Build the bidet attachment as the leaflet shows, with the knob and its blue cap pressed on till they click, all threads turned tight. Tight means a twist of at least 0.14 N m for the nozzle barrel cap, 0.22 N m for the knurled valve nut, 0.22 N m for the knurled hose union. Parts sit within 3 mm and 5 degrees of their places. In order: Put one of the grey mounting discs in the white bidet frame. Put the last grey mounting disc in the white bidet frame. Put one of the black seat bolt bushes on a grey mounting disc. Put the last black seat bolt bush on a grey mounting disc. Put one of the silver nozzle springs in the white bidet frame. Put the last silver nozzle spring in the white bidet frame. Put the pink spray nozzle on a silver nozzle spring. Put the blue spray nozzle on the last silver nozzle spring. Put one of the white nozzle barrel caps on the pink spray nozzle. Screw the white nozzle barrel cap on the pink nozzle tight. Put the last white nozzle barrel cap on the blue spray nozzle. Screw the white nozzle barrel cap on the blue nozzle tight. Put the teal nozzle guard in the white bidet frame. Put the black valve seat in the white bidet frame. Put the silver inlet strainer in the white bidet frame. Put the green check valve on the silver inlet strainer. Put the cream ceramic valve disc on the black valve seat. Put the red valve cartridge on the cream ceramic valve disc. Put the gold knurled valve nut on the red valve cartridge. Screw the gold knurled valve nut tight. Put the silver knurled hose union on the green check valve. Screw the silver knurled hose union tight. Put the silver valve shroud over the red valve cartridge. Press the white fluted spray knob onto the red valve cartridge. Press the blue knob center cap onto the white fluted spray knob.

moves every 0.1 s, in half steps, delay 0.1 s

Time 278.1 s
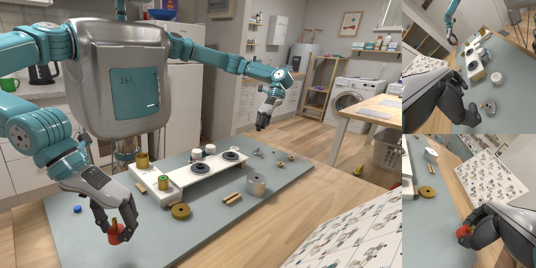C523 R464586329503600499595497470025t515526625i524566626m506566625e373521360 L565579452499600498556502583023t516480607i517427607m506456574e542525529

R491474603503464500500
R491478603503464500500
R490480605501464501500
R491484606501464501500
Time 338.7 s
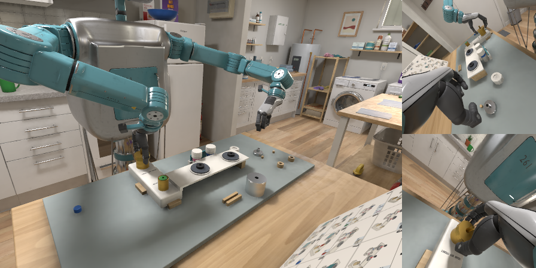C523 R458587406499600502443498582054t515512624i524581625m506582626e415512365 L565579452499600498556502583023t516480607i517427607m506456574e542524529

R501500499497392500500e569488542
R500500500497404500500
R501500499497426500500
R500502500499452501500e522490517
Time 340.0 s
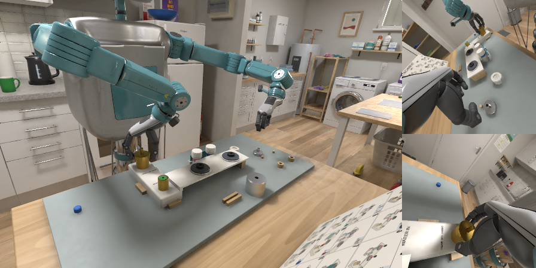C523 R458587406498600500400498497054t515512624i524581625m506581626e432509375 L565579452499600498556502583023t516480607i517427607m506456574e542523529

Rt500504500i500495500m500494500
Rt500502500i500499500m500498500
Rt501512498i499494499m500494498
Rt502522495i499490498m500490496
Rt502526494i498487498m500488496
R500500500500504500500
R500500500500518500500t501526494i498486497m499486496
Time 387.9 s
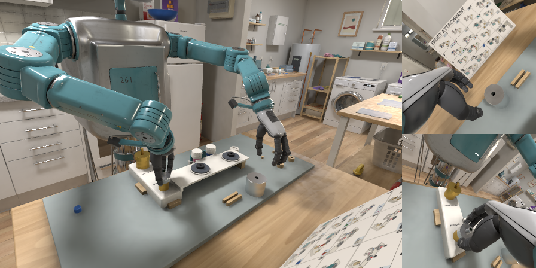C523 R479587378501600501525499597033t515522624i524569625m506570625e410520364 L555578397501600498449502586052t515487625i524420626m506420625e538517491

R501500499501594499500e427472479
R501500499501586499500
R501500499501568499500e476450493
R501500499501550499500
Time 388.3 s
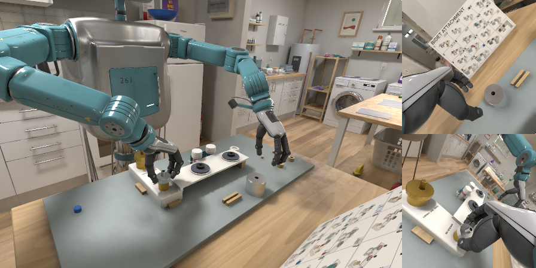C523 R479587379502600501582498557033t515522624i524569625m506570625e394514359 L555578397501600498449502586052t515487625i524420626m506420625e538517491

R501500499500544500500
R501500499500542500500e510452502
R500500500500542500500
R499500501500548500500
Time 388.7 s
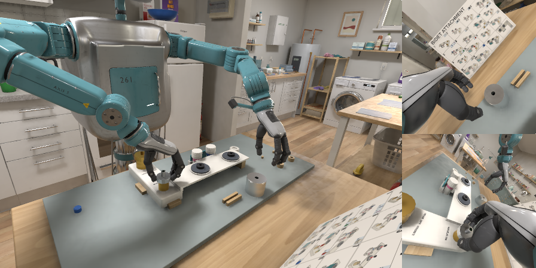C523 R479588378502600500597498526033t515522624i524569625m506570625e394504359 L555578397501600498449502586052t515487625i524420626m506420625e538517491

R500500500501556499500
R501500499501558499500
R501500499500568500500e501542501
R501500499500586500500
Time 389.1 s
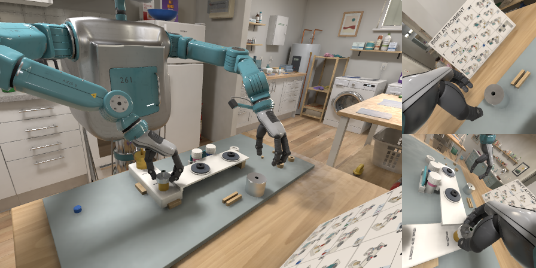C523 R479588379502600500599498488033t514522624i524569625m506571625e391510359 L555578397501600498449502586052t515487625i524420626m506420625e538517491

R501500499499598499500e551538512
R500500497499602499500
R500500497500602500500e580532525
R500500497500602500500
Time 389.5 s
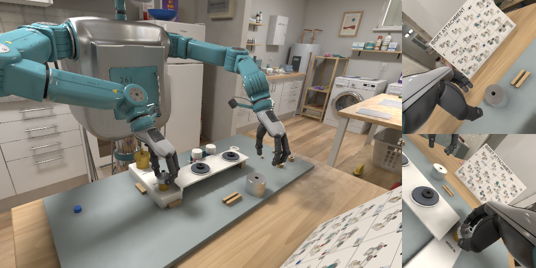C523 R479588378502600498569498427033t514522624i524569625m506570625e400519361 L555578397501600498449502586052t515487625i524420626m506420625e538517491

R500500497499600501500e581532538
R499500499499600501500e581520541
R499500501500590503500e574492536
R500500500500574503500e562474529
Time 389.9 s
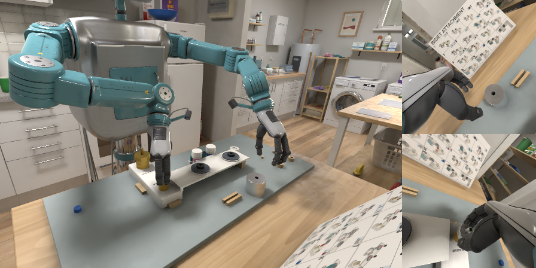C523 R479588378501600498500498400033t514521624i524569625m506570625e418525368 L555578397501600498449502586052t515487625i524420626m506420625e538517491

R500500500499548501500e542474520
Rt503512498m500496499
R499500501500504500500
hold
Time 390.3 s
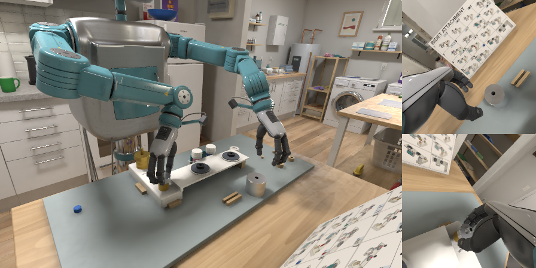C523 R479588378499600498464497407033t514522624i524569625m506570625e427520373 L555578397501600498449502586052t515487625i524420626m506420625e538517491

hold
hold
Re493520501
Re490532501
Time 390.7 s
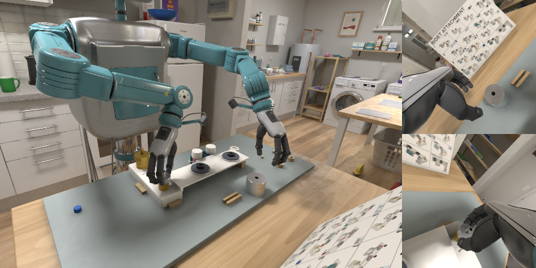C523 R479588378499600498463498407033t515522624i524569625m506570625e427521373 L555578397501600498449502586052t515487625i524420626m506420625e538517491

Rt501506499i500497500m500498500e490528501
Rt499500500i500499500m500499500
R499500499500498500500t500499500i500501500m500501500e494512500
R499500499500496500500t500498500i500501500m500502500
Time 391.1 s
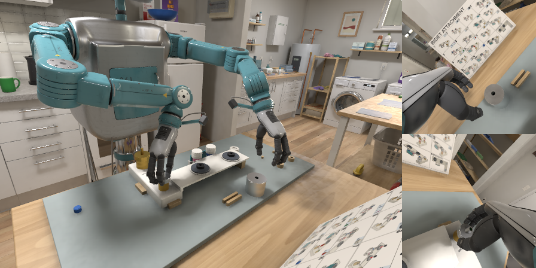C523 R479588378499600498463498407034t515521624i524570626m506571625e425526373 L555578397501600498449502586052t515487625i524420626m506420625e538517491

R500500500500484500500t500498500i500502500m500503500
R500500500500464500500t500498500i500503500m500503500
R500500500499438499500t500497500i500504500m500503500
R500500500499414499500i500504500e447468462
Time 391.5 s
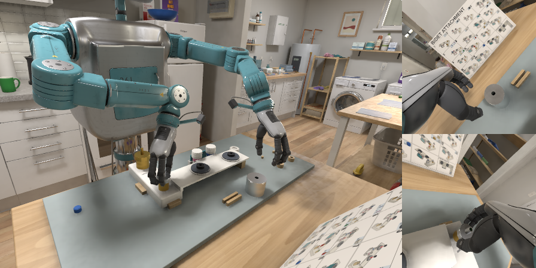C523 R479588378499600498477498403039t515519625i524572626m506574625e422526371 L555578397501600498449502586052t515487625i524420626m506420625e538517491

R500500500500400500500t500499500
R500500500501394501500m500501500
R500500500503394500500e414464466
R499500501501394499500
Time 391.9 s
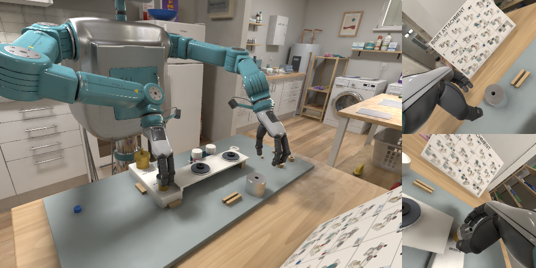C523 R479588378500600497546497411044t515517625i524576626m506576625e408519363 L555578397501600498449502586052t515487625i524420626m506420625e538517491

R499498501501394499500e427464482
R499500501501394501500
R501498499501410499500e475452494
R503498497503442497500
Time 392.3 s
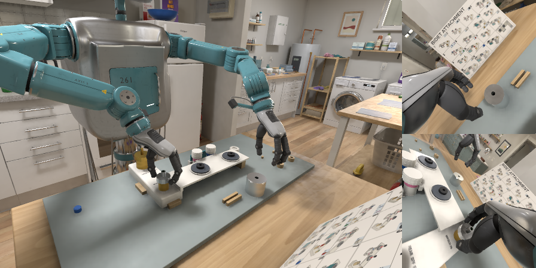C523 R479588379501600498596499471044t515517625i524576626m506576625e393511359 L555578397501600498449502586052t515487625i524420626m506420625e538517491

R501498496501464499500
R501500499500470500500
R500500500501472501500
R500500500501472501500
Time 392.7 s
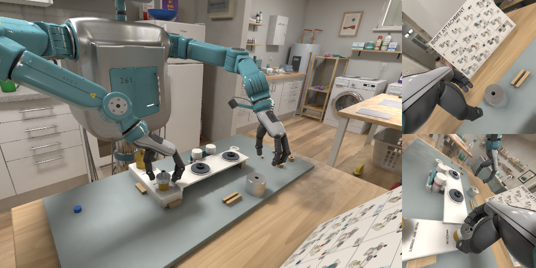C523 R479588379502600499600498504044t515517625i524576626m506576625e394503359 L555578397501600498449502586052t515487625i524420626m506420625e538517491

R500498497500470500500e524470507
R501500499499468499500
R500500500500464500500
R500500500500458500500e472576491
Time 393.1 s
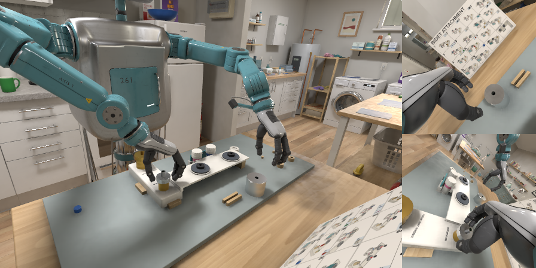C523 R479588378502600500596498528044t515517625i524576626m506576625e398498360 L555578397501600498449502586052t515487625i524420626m506420625e538517491

R500500500500456500500
R497500500500456500500e493562501
R500500500500442500500
R499502499500418500500
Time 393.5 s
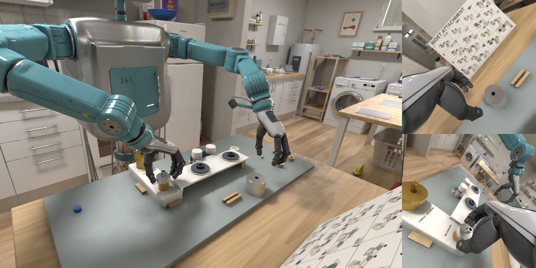C523 R479587379502600501582498557044t515517625i524576626m506576625e394512359 L555578397501600498449502586052t515487625i524420626m506420625e538517491

R500500500500400500500
R500500500500394500500e600518531
R501502501500392500500
R501500501499392501500
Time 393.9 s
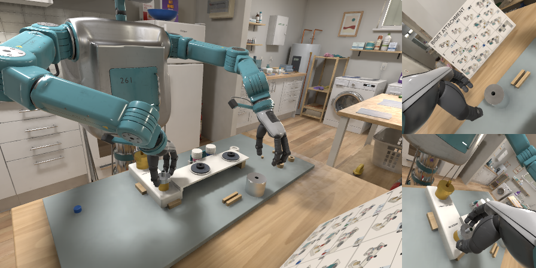C523 R479588378501600503527497596044t515517625i524576626m506576625e409520364 L555578397501600498449502586052t515487625i524420626m506420625e538517491

R500502500496392501500e608494562
R500500497496394501500
R501498496496394501500
R500500497496392501500e563488553
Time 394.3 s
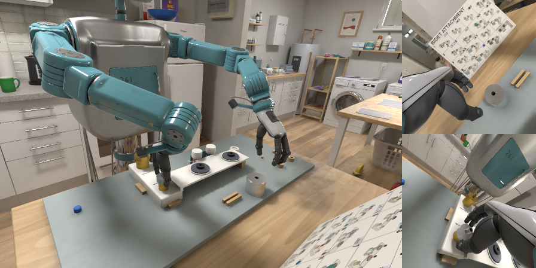C523 R479588379500600503450497586044t515517625i524576626m506576625e431521376 L555578397501600498449502586052t515487625i524420626m506420625e538517490

R501498499496406501500
R501498496496430501500
R500500497497458500500
R500500497499482499500
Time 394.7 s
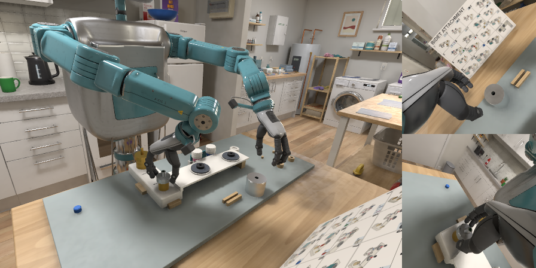C523 R479588379498600502409497541044t515517625i524576626m506576625e440519384 L555578397501600498449502586052t515487625i524420626m506420625e538517491

hold
hold
hold
Rt500506500i500494500m500495500
hold
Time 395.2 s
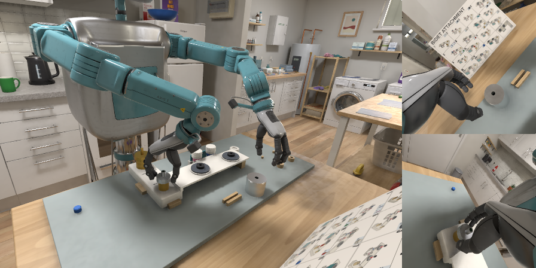C523 R479588378498600501404498528044t515517625i524576626m506576625e440518384 L555578397501600498449502586052t515487625i524420626m506420625e538517491

Ri500494500m500495500
Rt500500499i500494500m500495500
Rt500499500i500497500m500495500
Rt500503499m500499499
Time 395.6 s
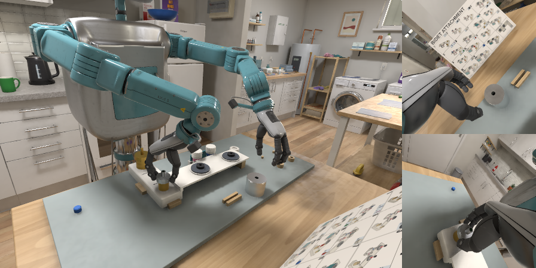C523 R479588378498600501404498529035t515519624i524569626m506570626e440518384 L555578397501600498449502586052t515487625i524420626m506420625e538517491

Rt500509499i499498499m500499499
Rt501513498i499496499m500497499
R501500501500506500500t501513498i499495499m500496499
R499500501500520500500i499494498m500495498
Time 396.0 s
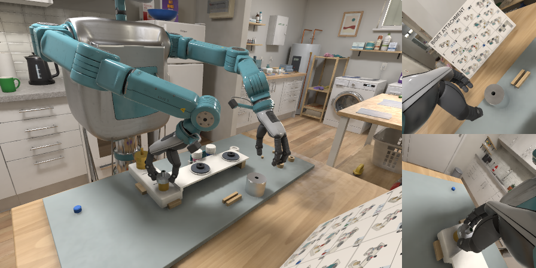C523 R479588378498600501404498529034t515521624i524569626m507570625e440518384 L555578397501600498449502586052t515487625i524420626m506420625e538517491

R499500501500540500500
R499500501500562500500
R500500503500578500500e474504476
R500500500500592500500
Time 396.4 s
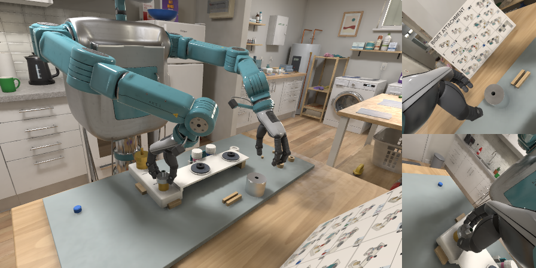C523 R479588378499600501421498561033t515521624i524569625m507570625e438520382 L555578397501600498449502586052t515487625i524420626m506420625e538517491

R500500500500598500500
R500500500501600499500e417500438
R500500500501600499500
R500500500501600499500
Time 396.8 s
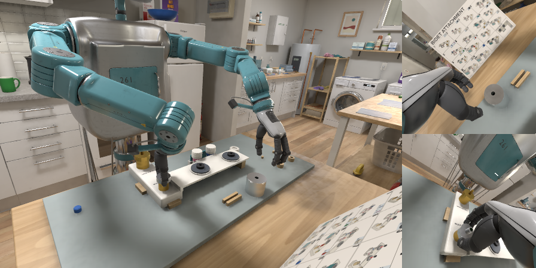C523 R479588378500600501473499596033t515521624i524569625m507570625e425520371 L555578397501600498449502586052t515487625i524420626m506420625e538517491

R500500500501600499500e400490455
R500500500501600499500
R500500500501598499500
R501500499500592500500e435464482
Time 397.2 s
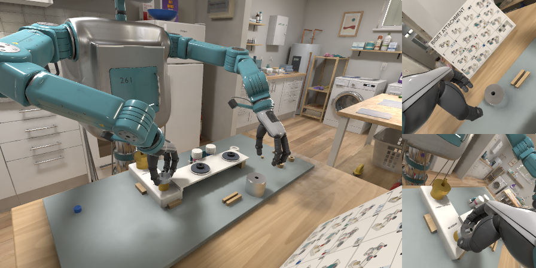C523 R479588379501600501554498584033t515522624i524569625m507570625e404518362 L555578397501600498449502586052t515487625i524420626m506420625e538517491

R501500499500582500500
R501500499500564497500
R501500499500550497500
R501500499500542500500
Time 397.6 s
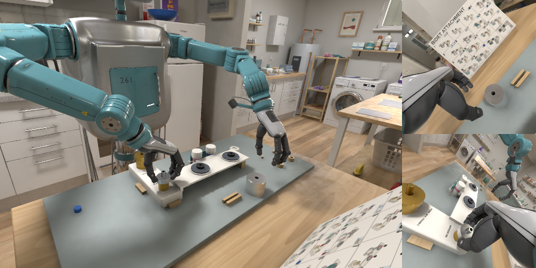C523 R479588379502600500590498543033t515522624i524569625m507570625e394510359 L555578397501600498449502586052t515487625i524420626m506420625e538517491

R500500500501540501500
R499500501501544501500e487504498
R499500501500552500500e469556497
R500500500500560500500e469576500
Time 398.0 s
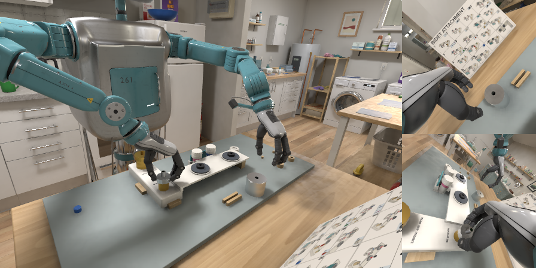C523 R479588379501600500599499512033t514522624i524569625m507571625e394505359 L555578397501600498449502586052t515487625i524420626m506420625e538517491

R500500497500568500500
R500500497499582499500
R500500497499596499500
R500500497499602499500e559538515
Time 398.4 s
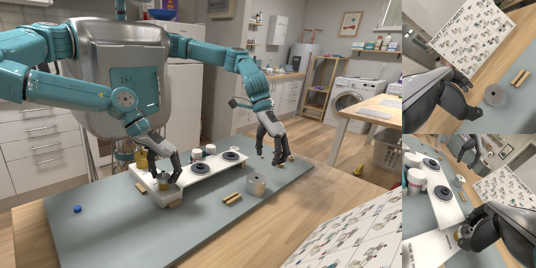C523 R479588379501600499594498467033t514522624i524569625m507571625e391518360 L555578397501600498449502586052t515487625i524420626m506420625e538517491

R501500499499602499500
R501500499500602500500e586526528
R500500497500600500500e589518534
R500500497499600501500
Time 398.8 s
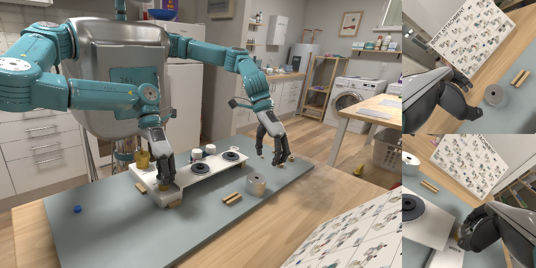C523 R479588378501600498537498407033t515522624i524569625m507570625e406526364 L555578397501600498449502586052t515487625i524420626m506420625e538517491

R499500499499598501500e577508539
R497500500499582501500t503512498i499495499m499495499e569480531
R499500501499562501500e552472522
R499500501500534500500
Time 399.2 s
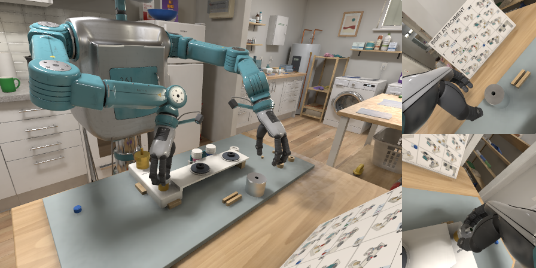C523 R479588378499600498472497404033t515522624i524569625m506570625e422527371 L555579397501600498449502586052t515487625i524420626m506420625e538517491

hold
hold
R500500500
Re499508501
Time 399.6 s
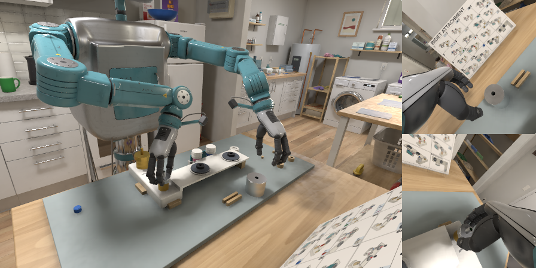C523 R479588378499600498463498407033t516522624i524570625m506570625e425525373 L555578397501600498449502586052t515487625i524420626m506420625e538517491

Rt500511498i500494499e494522503
Rt500508499i500495500m500496499e493528504
Rt500503500i500498500m500499500
Rt500499500i499500500m500501500e496514504
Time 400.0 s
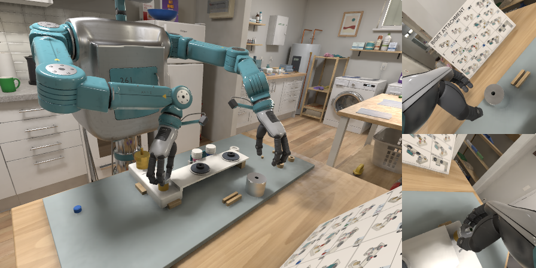C523 R479588378499600498464498407033t516522624i524570625m506570625e424529373 L555578397501600498449502586052t515487625i524420626m506420625e538517491

R500500500500498500500t500499500i499502500
R500500500500492500500t500498500m500502500
R500500500500474500500t500498500i500503500m500503500
R500500500500452500500t500496500i500504500m500504500
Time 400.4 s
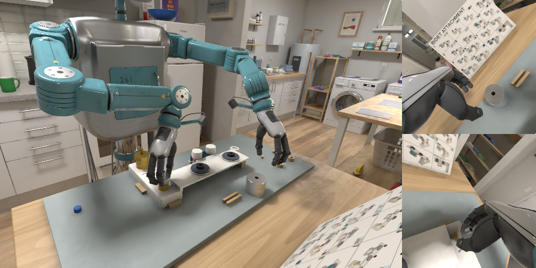C523 R479588378499600498466498406037t516520625i524571626m506572625e423530373 L555578397501600498449502586052t515487625i524420626m506420625e538517491

R500500500500424500500t500497500
R500500500500404500500t500499500m500502500e436466457
R499500501500396500500i500501500
R499500501500394500500e416462462
